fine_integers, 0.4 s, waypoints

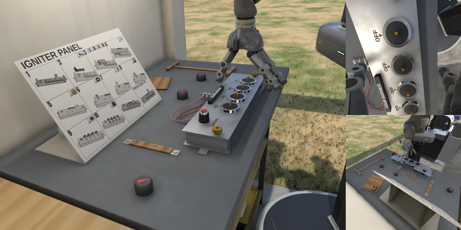R 366 -106 82, -1 -1 -100, -81 59 0, 152, tips 0 -91 176, 30 122 159, 0 89 178, -30 124 157. Base. Camera 538 795 428, 8 -89 -46, -100 -5 -8
36645,-10565,8211,14134,-27952,29,15230,0,-9128,17643,3034,12198,15946,0,8931,17813,-3034,12442,15680,0,0,0

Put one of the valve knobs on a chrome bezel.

38414,-13851,10810,16482,-26661,56,12338,0,-7484,17644,3034,12543,15609,0,6845,17847,-3034,12369,15745,32,2,1
